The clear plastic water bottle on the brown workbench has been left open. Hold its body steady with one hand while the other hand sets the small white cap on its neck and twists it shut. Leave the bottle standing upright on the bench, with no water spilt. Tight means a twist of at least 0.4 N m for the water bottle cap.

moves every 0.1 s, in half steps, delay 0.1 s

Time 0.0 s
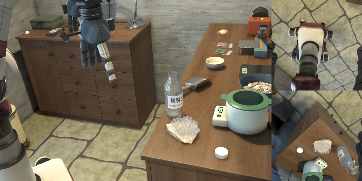C529 R462583437500600500452500588126t500425645i523574647m500574647r477574647e394516478 L431588535500600500548500412126t500576645i523426647m500426647r477426647e366532581

hold
R502506499 L500506500
R502518501e506518505 L502520501e506518506
R503534503499500502500e508532506 L505536503499500502500e512536511
R506548505e507540504 L506548505e515546516
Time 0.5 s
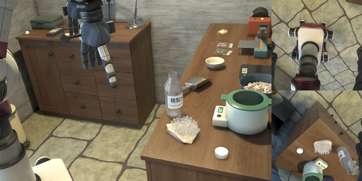C529 R462587437499600499452500588126t500425645i523574647m500574647r477574647e395520478 L431592535499600500548500412126t500576645i523426647m500426647r477426647e368536582

R505554503e507540504 L505554503e516546518
R502558501501500502500e513542509 L500556500e517546520
R512562505497500505500e528548517 L499550498e517544520
R522572512494500508500e543556525 L500542500e514540519
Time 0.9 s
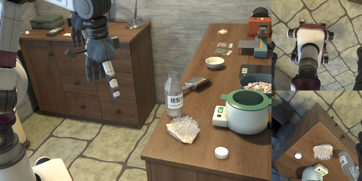C529 R464599437497600499452500588126t500425645i523574647m500574647r477574647e399529480 L432604535499600500548500412126t500576645i523426647m500426647r477426647e371546586

R525566513495500510500e546558528 L498532499e512536517
R516544510496500507500e534546521 L495516497e508526512
Re514522510 L493498496501500498500e499508504
hold
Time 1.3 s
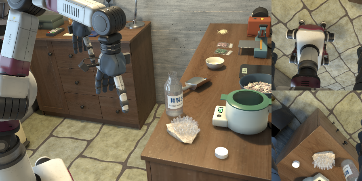C529 R467609440492600495452500588126t500425645i523574647m500574647r477574647e405538485 L431608535500600500548500412126t500576645i523426647m500426647r477426647e372551589

hold
hold
hold
R513506502500494500500t500501500i500499500m500499500r500499500e514508506 L510506499500502494500t500498500i500502500m500502500r500502500
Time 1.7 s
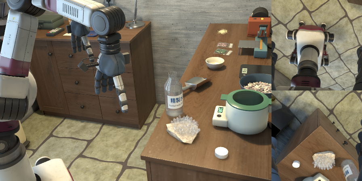C529 R467609440492600495452500588126t500425645i523574647m500574647r477574647e405538485 L431608535500600500548500412126t500576645i523426647m500426647r477426647e372551589

R525508501502484499500t500510500i500490500m500490500r500490500e528516510 L515506495502506485500t500490500i500510500m500510500r500510500
R542516502502474499500t500512500i500488500m500488500r500488500e545524511 L528514496504510478500t500494502i500502501m500502501r500502501
R557522503502468499500t500511499i500489499m500489499r500489499e553530511 L538520495503512470500t500485504i500507502m500507502r500507502
R561522502502464499500t500508499i500490499m500490499r500490499e557534510 L542520494502512466500t500498499i500504499m500504499r500504499
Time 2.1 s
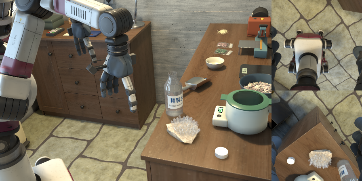C529 R475612440493600495438499579108t500436645i523562647m500562647r477562647e414543487 L437610534516599502542495409118t500568647i523431648m500431648r477431648e371550589

R559522503502462499500t500507500i500489500m500489500r500489500e557538510 L539520492502514466500t500500498i500502499m500502499r500502499
R561522502501464498500t500506500i500488500m500488500r500488500e553538509 L541520492504514465500t500502497i500501498m500501498r500501498
R561522502503464497500t500506500i500488500m500488500r500488500e549532497 L541520492504514465500t500500499i500499500m500499500r500499500
R561520502503464497500t500507499i500490500m500490500r500490500e540518481 L542520494504512465500t500487502i500508501m500508501r500508501
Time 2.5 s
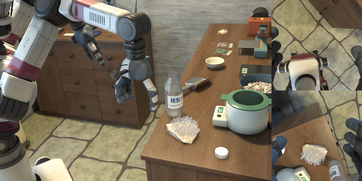C529 R488616440495600496419498559088t500443645i523548647m500548647r477548647e426550487 L446614532540592501530488405112t500566645i523435647m500435647r477435647e370550590

R559522503502462499500t500508499i500495500m500495500r500495500 L542520494502512466500t500499500i500501500m500501500r500501500
R559522503502462499500t500509500i500496500m500496500r500496500 L541520492502514466500t500493502i500504501m500504501r500504501
R561522502503464497500t500510500i500498500m500498500r500498500e543528483 L542522494503514463500t500505498i500498499m500498499r500498499
R561522502503464497500t500506500i500495500m500495500r500495500e543532485 L540522494503514463500
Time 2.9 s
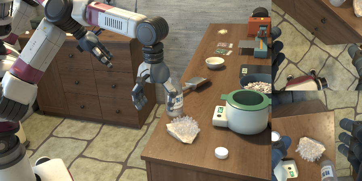C529 R501621441496600496406498535073t500452645i523542647m500542647r477542647e434554482 L456618531562579499517485403104t500561647i523439647m500439647r477439647e370549590

R561522502501464498500t500501500i500499500m500499500r500499500 L540522494502514466500t500504498
R561522502501464498500t500503500 L542522494502512466500
R561522502504464499500t500511500i500496500m500496500r500496500 L542524494504512465500t500501500
R561522502504464499500t500503500i500501500m500501500r500501500 L542522494504514465500
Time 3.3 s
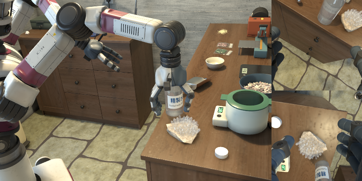C529 R514625441498600497400498509066t500457645i523540647m500540647r477540647e443560476 L465623529579561493504484401109t500564645i523437646m500437646r477437646e374552589

R561522502503464497500 L544522493504514465500
R559522503503462497500 L544522495504514465500
R559522503503462497500 L544522493504514465500
R559520503501466498500 L542520494502512466500
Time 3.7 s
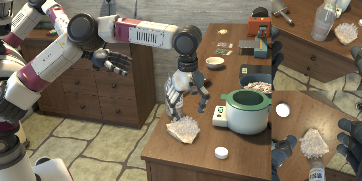C529 R527630442499600499402499481065t500458645i523541647m500541647r477541647e452568467 L474627528590541486490488401110t500565645i523437646m500437646r477437646e383564594

R553518503502470499500 L536516495503512468500
R540514500502476499500 L528512496503510474500
R525510501501484498500 L518508497501506483500
R513504500501492498500 L508504498
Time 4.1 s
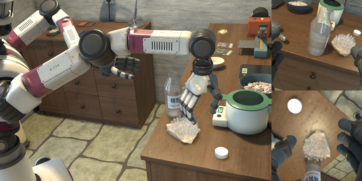C529 R536633442500600499407499464066t500458645i523541647m500541647r477541647e458578459 L480629526595525480482492402110t500565645i523437646m500437646r477437646e388577597

hold
L502500499
hold
hold
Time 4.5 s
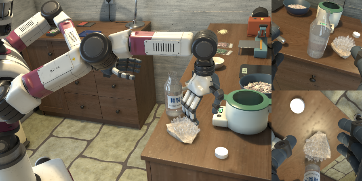C529 R536633442500600500407500463066t500458645i523541647m500541647r477541647e458578459 L481630526595524480482492402110t500565645i523437646m500437646r477437646e389577597

R500508500 L501508502
R502526501499500502500e510520520 L502526501e511524509
R503548503e518538538 L505546503499500502500e524544518
R507564504499500504500e521544548 L507562504e529558520
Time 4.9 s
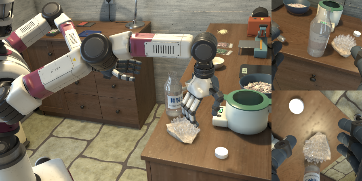C529 R536639443499600499407498463066t500458645i523541647m500541647r477541647e460583463 L481636526595525480482491402110t500565645i523437646m500437646r477437646e391583599

R505554503e519536549 L505554503498500501500e529554520
R498546499e517536549 L497550497e531556520
R499538498e515530543 L498540501500500500500e526548517
R500536500e514530540 L500534500e526544517
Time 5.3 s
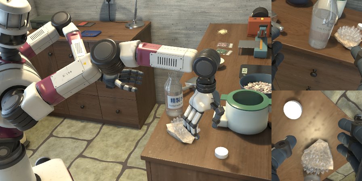C529 R537650443498600499407498463066t500458645i523541647m500541647r477541647e464590472 L481647527595526480482490402110t500565645i523437646m500437646r477437646e398595603

R498532499e515532542 L497532497e528544517
R498524499499500498500e513532542 L498526499501500498500e528544517
R496508499501500498500e509522535 L498510499503500495500e521530513
R496492499501500498500e501508518 L495494497
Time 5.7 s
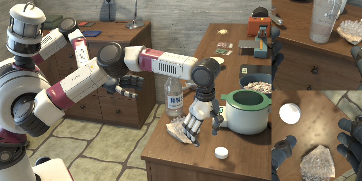C529 R537656443499600500407499463066t500458645i523541647m500541647r477541647e467597481 L481652527595525480482492402110t500565645i523437646m500437646r477437646e403603606

hold
R497496497
hold
hold
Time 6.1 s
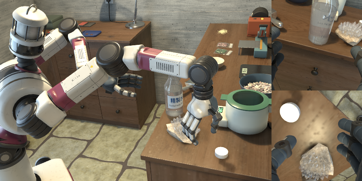C529 R536654442500600500407500463066t500458645i523541647m500541647r477541647e467596481 L480651526595524480481492402110t500565645i523437646m500437646r477437646e403602606

R508502500500494500500 L508500498501502498500
R515498500500486500500 L513496494500502494500
R525504501500476500500 L524502491501504491500
R534504500500470500500 L533504490501504489500
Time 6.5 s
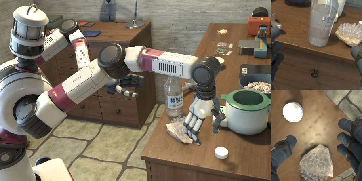C529 R539654442500600500411500454066t500458645i523541647m500541647r477541647e468598478 L483651525596520479480494402110t500565645i523437646m500437646r477437646e404604605

R537502499500466500500 L534502490500506485500
R537506499502466499500 L534502488500506485500
R535514500502466499500 L536508489502506487500
R534516500500466500500 L534510490502504487500
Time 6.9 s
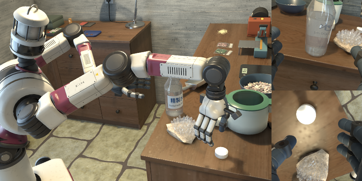C529 R547655442500600500425500434066t500458645i523541647m500541647r477541647e473602470 L491651523596511475475497403110t500565645i523437646m500437646r477437646e408610604

R527520500500466500500 L531514491500504487500
R521524500499470498500 L527516492500504487500
R515522500501478498500 L519514494501504489500
R507514502502486499500 L511510497
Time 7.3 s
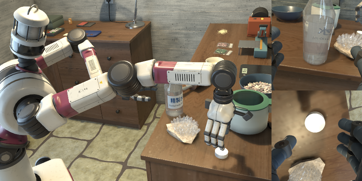C529 R552660442500600500441500419066t500458645i523541647m500541647r477541647e475608464 L497654521596503472472500404110t500565645i523437646m500437646r477437646e411617602

R502506499
R500502500500498500500
hold
L500502500
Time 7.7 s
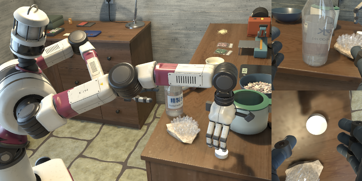C529 R552660443500600500444500417066t500458645i523541647m500541647r477541647e476608464 L497654521596502472472500404110t500565645i523437646m500437646r477437646e411618602

hold
R502508499 L506504498499500498500
R502518499 L517506495
R499532498 L533514490
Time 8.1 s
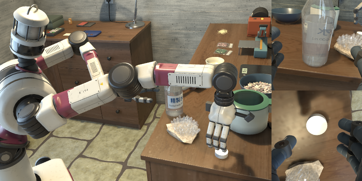C529 R552662442500600500444500417066t500458645i523541647m500541647r477541647e476609464 L499655520596501472472500404110t500565645i523437646m500437646r477437646e412619601

R499544498 L548518485
R500548500t500505500i500495500m500495500r500495500 L555516483t500494500i500505500m500505500r500505500
R502542499 L559512482
R500532500t500505500i500495500m500495500r500495500 L554508484500502500500i500506500m500506500r500506500
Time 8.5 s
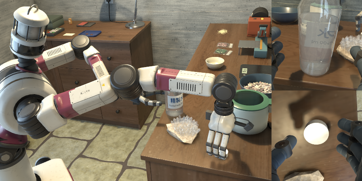C529 R552671442500600500444500417060t500460645i523538647m500538647r477538647e476612467 L510658517596501472472500404103t500561645i523441646m500441646r477441646e416623594

R500522500t500505500i500495500m500495500r500495500 L544504487i500506500m500506500r500506500
R500512500t500505500i500495500m500495500r500495500 L533500490t500498500i500506500m500506500r500506500
Rt500505500i500495500m500495500r500495500 L521500494t500498500i500506500m500506500r500506500
R500502500t500505500i500495500m500495500r500495500 L512500498t500497500i500506500m500506500r500506500
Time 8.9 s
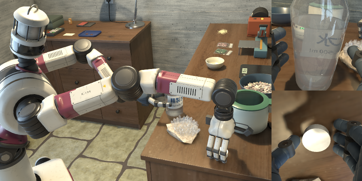C529 R552674442500600500444500417050t500465645i523533647m500533647r477532647e477613467 L517658514596501471471500404093t500559645i523447646m500447646r477447646e418626590

R501502502500498500500t500505500i500495500m500495500r500495500 L506502498t500496500i500506500m500506500r500506500
Rt500505500i500495500m500495500r500495500 Lt500495500i500506500m500506500r500506500
R500502500t500505500i500495500m500495500r500495500 Lt500495500i500506500m500506500r500506500
Rt500506500i500495500m500495500r500495500 Lt500495500i500506500m500506500r500506500
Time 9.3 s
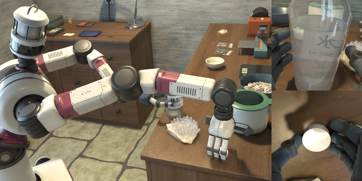C529 R552674442500600500444500417042t500469645i523528647m500529647r477527647e477613467 L518659514596501471471500404082t500554645i523454646m500454646r477454646e418626589

Rt500500499i500495500m500499500r500495500 Lt500495500i500505500m500505500r500505500
Ri500495500r500495500 Lt500495500i500505500m500505500r500505500
Ri500495500r500495500 Lt500494500i500499500m500500501r500505500
Ri500495500r500495500 Lt500494500m500499500r500505500
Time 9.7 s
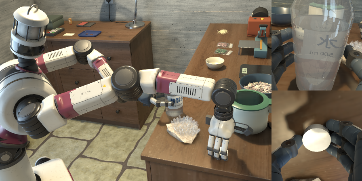C529 R552674442500600500444500417042t500469645i523522647m500528647r477521647e477613467 L518659514596501471471500404073t500549645i523459646m500459647r477459646e418626589

Ri500495500r500495500 Lt500499500i500501500m500501500r500501500
Ri500495500r500495500 Lt500491500i500506500m500506500r500505500
R500500500t500500501i500495500r500495500 Lt500481498i500511499m500511499r500510499
R500488500500496500500i500495500r500495500 Lt500473496i500514498m500514498r500514498
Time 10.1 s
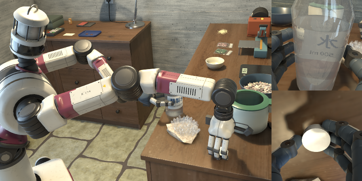C529 R552674442500600500444500417042t500468645i523517647m500528647r477516647e477613467 L518659514596501471471500404069t500547645i523460646m500460647r477461646e418626589

R500470500500488500500i500495500r500494500
R499442502500478500500t500505499i500498499m500498500r500498499 Lt500473495i500514498m500514498r500515498
R496422507500470500500t500516495i500495497m500493498r500495497 Lt500473496i500514499
R493410512500466500500t500525492i500491496m500488497r500491496
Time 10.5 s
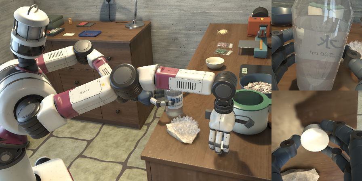C529 R552663443500600500457500410040t500469645i523515647m500526646r477514647e475609466 L518659514596501471471500404065t500545645i523462646m500462646r477462646e418626589

R489404520500464500500t500525491i500489495m500488496r500489495
R485404526500462500500t500524492i500487495m500487496r500487495
R481406535500460500500
R478412544501460502500
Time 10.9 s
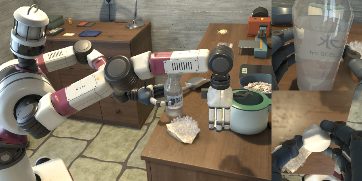C529 R549643448501600500483500401037t500471644i523514646m500526646r477513646e472600465 L518659514596501471471500404065t500545645i523462646m500462646r477462646e418626589

R473418550501462502500i500488496m500486497
R469424557500462500500
R465430565500462500500
R461440572501462502500
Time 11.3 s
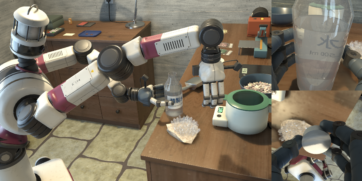C529 R543626460501600500512500401037t500471644i523514646m500526647r477513646e467592471 L518659514596501471471500404065t500545645i523462646m500462646r477462646e418626589

R461450577501462502500
R458458582500462500500
R457464584500462500500
R455474587501462502500e452472554
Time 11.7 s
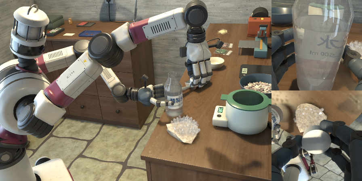C529 R534617477501600500539499408037t500471644i523514646m500526647r477513646e458585483 L518659514596501471471500404065t500545645i523462646m500462646r477462646e418626589

R454482589501462502500
R452486590500460500500
R454494589500462500500
R457500584501464502500
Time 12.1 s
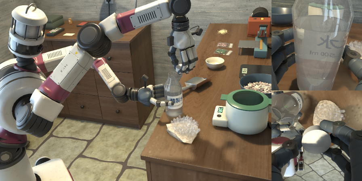C529 R524614496501600500563499423037t500471644i523514646m500526647r477513646e448580496 L518659514596501471471500404065t500545645i523462646m500462646r477462646e418626588

R460502575501468502500
R469504557500474500500
R481504539500484500500
R491502519502492501500
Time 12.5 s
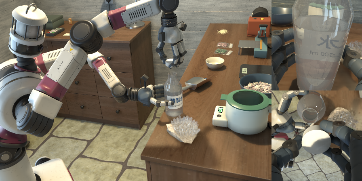C529 R517615509500600499577499436037t500471644i523514646m500526647r477513646e441580503 L518659514596501471471500404065t500545645i523462646m500462646r477462646e418626589

hold
hold
R504510505500492500500
R506524513500484500500m500486495r500489496
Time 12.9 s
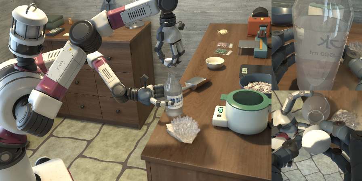C529 R517615510500600500579500439037t500471644i523514646m500526647r477513646e441580503 L518659514596501471471500404065t500545645i523462646m500462646r477462646e417626589

R510538518500480500500
R512544517500480500500e501508504
R508538512500480500500e498502501
R504528505500482500500e493496498
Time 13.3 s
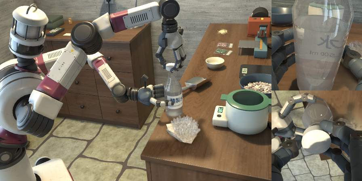C529 R519624513500600500587501451037t500471644i523514646m500526646r477513646e442582504 L518659514596501471471500404065t500545645i523462646m500462646r477462646e418626589

R501518502499480498500e491492499
R500520500499480498500e498494501
R501518502500480500500
R500514500500480500500
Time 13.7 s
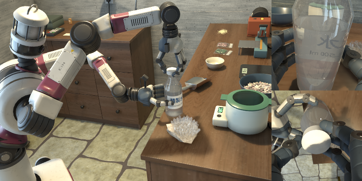C529 R519627514501600500593499464037t500471644i523513646m500526646r477512646e441581504 L518659514596501471471500404065t500545645i523462646m500462646r477462646e418626589

R502514499500480500500
R502514501501482502500
R502514499501488502500m500487497r500491497
hold
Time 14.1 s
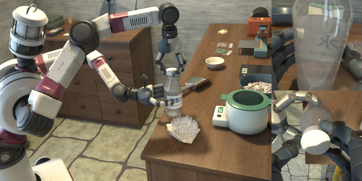C529 R519628514501600500597499476037t500471644i523513646m500525645r477512645e440580504 L518659514596501471471500404065t500545645i523462646m500462646r477462646e418626589

hold
hold
hold
R502512499501522502500
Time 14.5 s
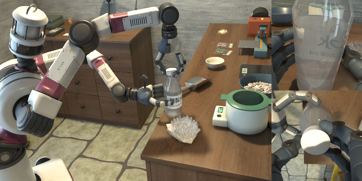C529 R519628514502600500597498477037t500471644i523513646m500525645r477512645e440580504 L517659514596501471471500404065t500545645i523462646m500462646r477462646e418626589

R502514499501546502500e502500499
R502514499503574503500e503500497
R502512499505598503500e504502501
R501514498502610501500e501500502
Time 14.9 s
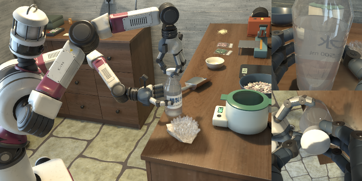C529 R519628514502600500575499434037t500471644i523513646m500525645r477512645e440580504 L518659515596501471471500404065t500545645i523462646m500462646r477462646e418626589

R499514498502612501500e496496499
R500502500504610499500e496494499
R499502502504610501500e498496499
R499502502502610501500e498494494
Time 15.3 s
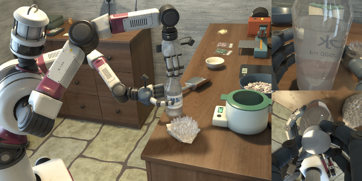C529 R519629513502600501505501400037t500471644i523513646m500526646r477513646e440580504 L518659515596501471471500404065t500545645i523462646m500462646r477462646e418626589

R498502501502610501500e498494494
R501502502502610499500e499496498
R501502502502610499500e493496498
R499502502502608499500e498498501
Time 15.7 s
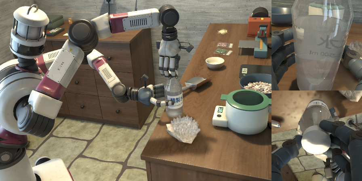C529 R519629513502600500432502427037t500471644i523513646m500526646r477513646e439579503 L518659514596501471471500404065t500545645i523462646m500462646r477462646e418626589

R499502502504608499500e501498502
R501502504504608499500e501500502 L500500500
R501502502502608499500e497498497
R501502502502608499500e499498498
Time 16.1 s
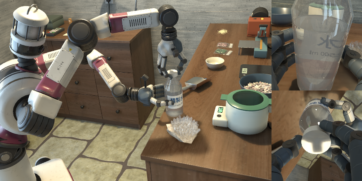C529 R519629514502600500400502496037t500471644i523513646m500526646r477513646e439578503 L518659514596501471471500404065t500545645i523462646m500462646r477462646e418626589

R501502502502610499500e501502502
R501502502501610498500e499502504
R501502502501608498500e501502504
R501502502502608499500e500502500
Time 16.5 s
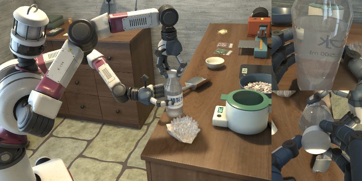C529 R519629514503600499428503569037t500471644i523513646m500526646r477513646e439579503 L518658514596501471471499404065t500545645i523462646m500462646r477462646e418626589

R502502499502608499500e502502499
R502502499502610499500e502504501
R500502500502608499500e503504503
R501502502500604500500e503506503
